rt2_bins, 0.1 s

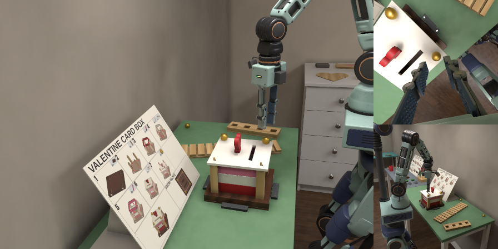R 326 209 1042, 1 1 -100, -39 -92 -1, 36. Base. Camera 125 1183 1464, 41 -82 -40, -90 -42 -6

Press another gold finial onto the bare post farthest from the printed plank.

0 128 128 131 128 127 128 189 128 128 128
